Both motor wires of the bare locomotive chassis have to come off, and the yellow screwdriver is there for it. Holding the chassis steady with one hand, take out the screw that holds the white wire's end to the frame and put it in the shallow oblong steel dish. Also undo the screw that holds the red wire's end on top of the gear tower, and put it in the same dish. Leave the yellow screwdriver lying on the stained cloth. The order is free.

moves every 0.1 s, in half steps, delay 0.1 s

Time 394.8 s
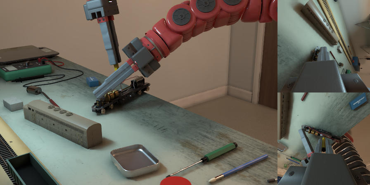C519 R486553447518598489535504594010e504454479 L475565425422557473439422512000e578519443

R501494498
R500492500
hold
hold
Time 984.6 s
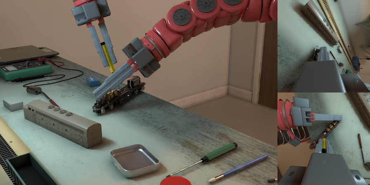C519 R483554448530594484405528483010e496453467 L475565425422557473439422512000e578519444

hold
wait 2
R501496498
R500494500500502500500
hold
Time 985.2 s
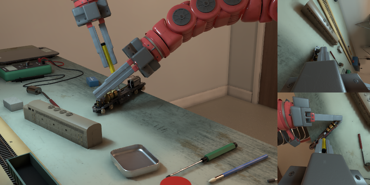C519 R483554448530594484405528483010e496453467 L475565425422557473439422512000e578519444

R503496500
R503500500
hold
R503500500
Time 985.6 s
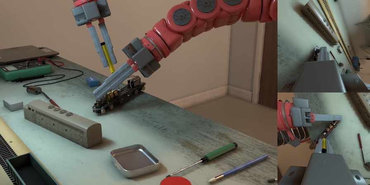C519 R483554448530594483405528484010e496453467 L475565425422557473439422512000e578519444

R503500500
hold
hold
hold
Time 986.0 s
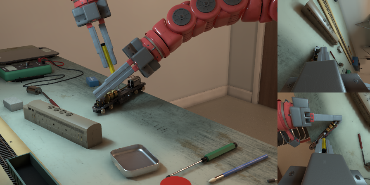C519 R483554448530594483405528484010e496454467 L475565425422557473439422512000e578519444

hold
hold
hold
R503498500
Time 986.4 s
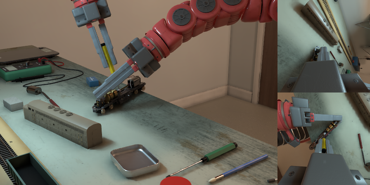C519 R483554448530594483405528484010e496454467 L475565425422557473439422512000e578519444

hold
hold
R503500500
hold
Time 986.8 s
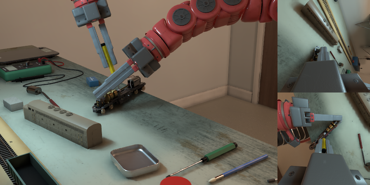C519 R483554448530594483405528484010e496454467 L475565425422557473439422512000e578519444

hold
hold
R503500500495484503500
R502500497493472505500
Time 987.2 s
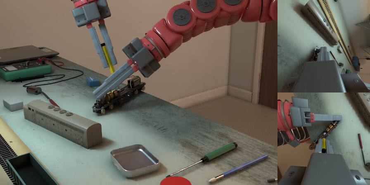C519 R483554448530594483405528484010e496454467 L475565425422557473439422512000e578519444

R504500498493474505500
hold
hold
hold
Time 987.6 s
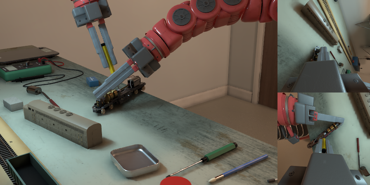C519 R483554448530594484407525471010e496453467 L475565425422557473439422512000e578519444

R504500498500498500500
hold
R504500501496492502500
R504500501492478504500
R504500498492472504500
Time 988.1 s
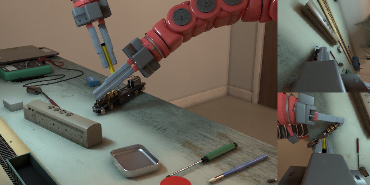C519 R483554448530594484408524470010e496453467 L475565425422557473439422512000e578519444

hold
hold
hold
hold
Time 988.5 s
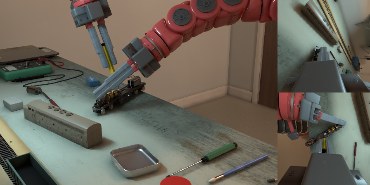C519 R482554448530594484412522458010e495453467 L475565425422557473439422512000e578519444

R504500501493484502500
R506500499491472505500
R504500498492474504500
R504500498496484502500
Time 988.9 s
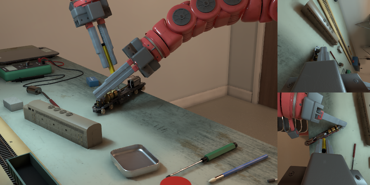C519 R482554448530594484414519452010e495453467 L475565425422557473439422512000e578519444

hold
hold
hold
R506500499495484503500
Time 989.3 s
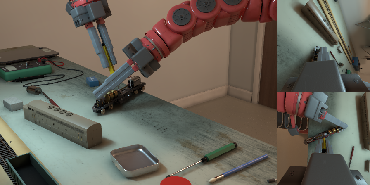C519 R482554448531594484418518446010e495453467 L475565425422557473439422512000e578519444

R506500499491472505500
R504500498492474504500
hold
hold
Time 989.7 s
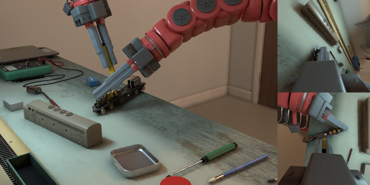C519 R482554448531594484424514437010e495453467 L475565425422557473439422512000e578519444

hold
hold
R506500499495484503500
R506500499491472505500
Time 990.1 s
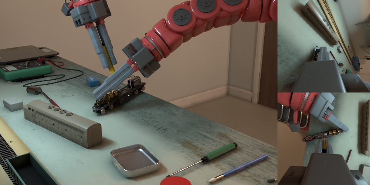C519 R482554448531594484425514435010e495453467 L475565425422557473439422512000e578519444

R504500498492474504500
hold
R504500498497492500500
hold
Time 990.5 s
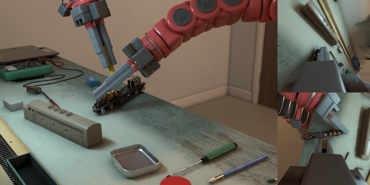C519 R482554448531594484434510426010e494453467 L475565425422557473439422512000e578519444

hold
hold
hold
R506500499
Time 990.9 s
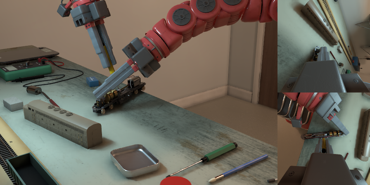C519 R482554448531594484435509425010e494453468 L475565425422557473439422512000e578519444

hold
hold
R506500499496486502500
R507500498493474505500
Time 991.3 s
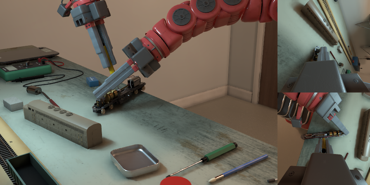C519 R482554448531594484435508425010e494453468 L475565425422557473439422512000e578519444

R507500498493474505500
hold
R506500499
hold
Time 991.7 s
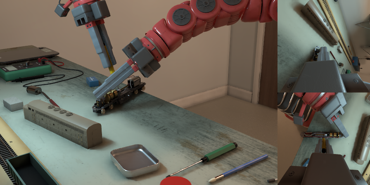C519 R482554448530594485444505417010e494452467 L475565425422557473439422512000e578519444

hold
R504500501494484501500
R506500499492472504500
R506500499492474504500
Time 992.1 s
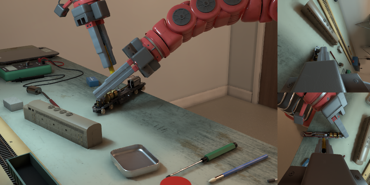C519 R482554448530594484446504416010e494452467 L475565425422557473439422512000e578519444

R506500499496484502500
hold
hold
hold
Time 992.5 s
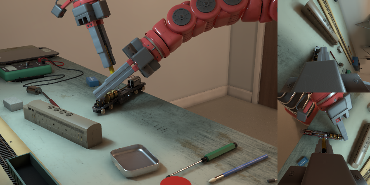C519 R482554448531594484456500410010e494452468 L475565425422557473439422512000e578519444

R506500499496484502500
R506500499492472504500
R506500499492472504500
hold
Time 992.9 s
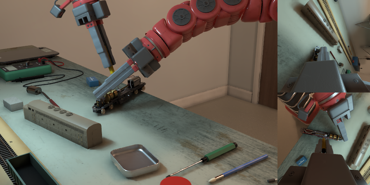C519 R482554448531594485462498408010e494453468 L475565425422557473439422512000e578519444

hold
hold
hold
R506500499496486502500
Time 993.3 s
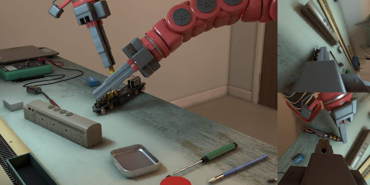C519 R482554448531594485468495405010e493452468 L475565425422557473439422512000e578519444

R504500501492474504500
R506500502492474504500
hold
R506500499
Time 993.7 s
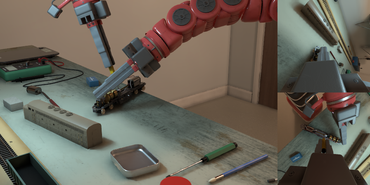C519 R482554448531594485478491403010e493452468 L475565425422557473439422512000e578519444

hold
hold
hold
hold
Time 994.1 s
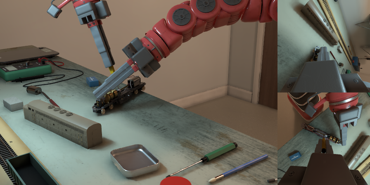C519 R482554448531594485481490402010e493452468 L475565425422557473439422512000e578519444

hold
hold
R504500498496484502500
R504500498492472504500
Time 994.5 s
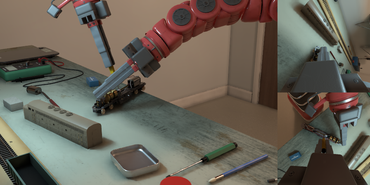C519 R482554448531594485481491402010e493452468 L475565425422557473439422512000e578519444

R506500499492474504500
hold
hold
hold
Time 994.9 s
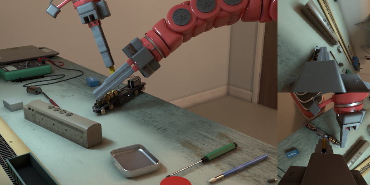C519 R483554448531594485493487401010e493452468 L475565425422557473439422512000e578519444

R504500498500498500500
hold
hold
hold
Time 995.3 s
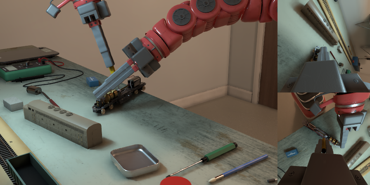C519 R483554448531594486495487401010e493452468 L475565425422557473439422512000e578519444

hold
hold
R504498498
R501496498
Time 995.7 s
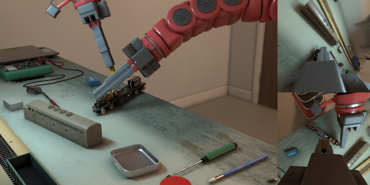C519 R483554448531594486495487401010e493452468 L475565425422557473439422512000e578519444

R500492500
R497490500
hold
hold
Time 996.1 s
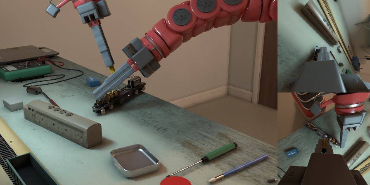C519 R482554448531594486495487401010e493451468 L475565425422557473439422512000e578519444

R502496501
hold
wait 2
R500498500
hold
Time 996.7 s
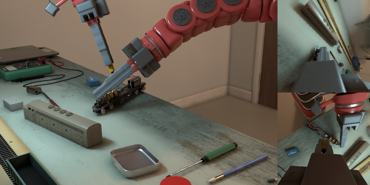C519 R482553448531594486495487401010e493451468 L475565425422557473439422512000e578519444

hold
hold
R501498498513540493500
R503496500527582488500
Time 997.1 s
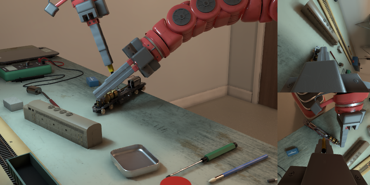C519 R482553448531594486494487401010e493451468 L475565425422557473439422512000e578519444

R502498501536614483500
R503496500542626482500
R503498500543628481500
R501498498544630479500
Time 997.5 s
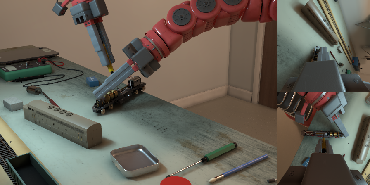C519 R482553449531594485438508422010e494452468 L475565425422557473439422512000e578519444

R500500500544630479500e515528487
R500498500543630481500
R502498501543630481500
R504500501544630479500
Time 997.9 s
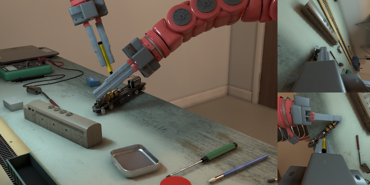C519 R481553448531594485405529487010e496454466 L475565425422557473439422512000e578519444

R502500501544630479500
R500498500543630481500
R503496500543630481500
R504496501543630481500
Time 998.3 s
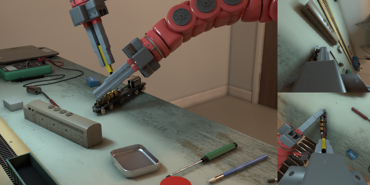C519 R481554449531594485427533560010e498457465 L475565425422557473439422512000e578519444

R502498501544630479500
R502498501540624481500
R502498501531590486500
R504498501516550492500
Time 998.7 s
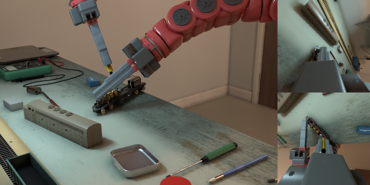C519 R481554449531594485489519598010e500459464 L475565425422557473439422512000e578519444

hold
hold
R503498500500502500500
hold
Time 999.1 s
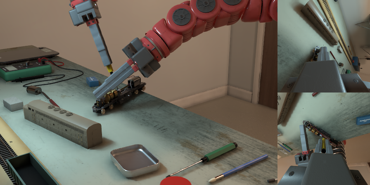C519 R481554449531594485503514599010e500460464 L475565425422557473439422512000e578519444

hold
hold
R504496498500500503500
hold
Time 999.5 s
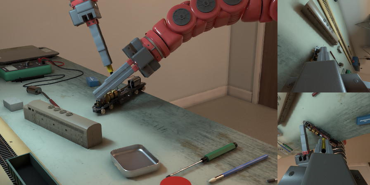C519 R481554449531594485504514599010e500459464 L475565425422557473439422512000e578519444

R507496498499500504500
hold
R504498501499502504500
R502496501
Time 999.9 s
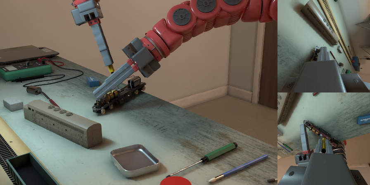C519 R482554448529594485504515599010e501458464 L475565425422557473439422512000e578519444

R503496500
hold
hold
hold
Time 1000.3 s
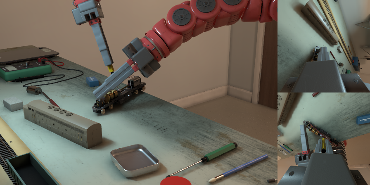C519 R482554449528595484504515599010e501457464 L475565425422557473439422512000e578519444

R504496498
R507496498
R507498498
hold
R506500499
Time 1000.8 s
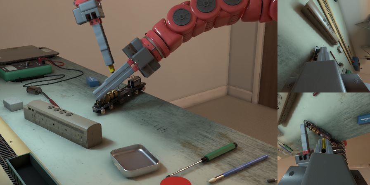C519 R483553448528595484504515599010e501456464 L475565425422557473439422512000e578519444

R503500500
R503500500
R503500500
hold
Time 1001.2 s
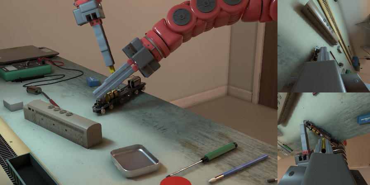C519 R483554448528595484504515599010e501456464 L475565425422557473439422512000e578519444

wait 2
R500494500
R500492500
R500494500
hold
